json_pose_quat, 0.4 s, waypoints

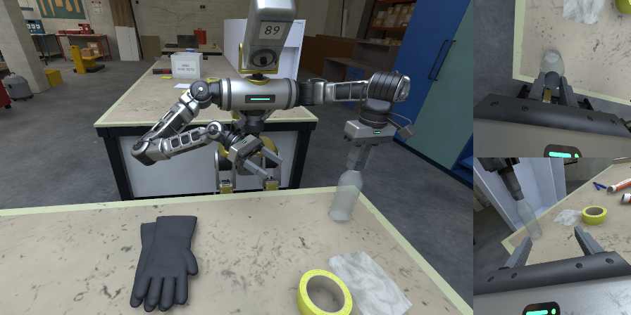R 416 -30 162, 66 70 -26, 73 -69 0, 84. L 481 190 199, 0 0 -100, 4 -100 0, 28. Camera 953 -222 523, -85 14 -51, 14 99 3
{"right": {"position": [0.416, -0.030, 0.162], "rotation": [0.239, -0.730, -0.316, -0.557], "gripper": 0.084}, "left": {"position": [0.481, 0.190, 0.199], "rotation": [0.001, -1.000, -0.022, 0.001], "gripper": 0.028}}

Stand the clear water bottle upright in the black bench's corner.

{"right": {"position": [0.416, -0.030, 0.163]}, "left": {"rotation": [0.003, -1.000, -0.021, 0.001], "gripper": 0.050}}
